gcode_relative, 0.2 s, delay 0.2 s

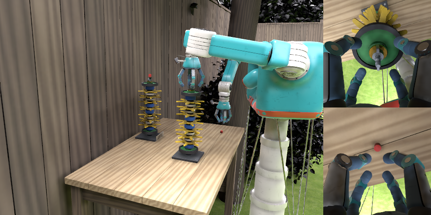R 223 -405 82, 0 0 -100, -98 -21 0, 29, tips 0 -21 123, 21 0 123, 0 21 123, -21 0 123. L 402 15 362, 0 0 -100, 25 -97 0, 63, tips 0 41 123, 38 0 123, 0 -36 123, -39 0 123. Base. Camera 316 1302 543, 17 -96 -22, -98 -17 1

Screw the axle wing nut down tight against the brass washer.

T1 G91 G1 X0.0 Y0.0 Z0.0 A0.0 B0.0 C0.0 S28.6
T2 G91 G1 X0.9 Y0.1 Z-3.7 A0.0 B0.0 C0.4 S47.3
T2 M100 (thumb) 0.0 -3.0 0.0
T2 M100 (index) -2.6 0.0 0.0
T2 M100 (middle) 0.0 3.4 0.0
T2 M100 (ring) 2.6 0.0 0.0
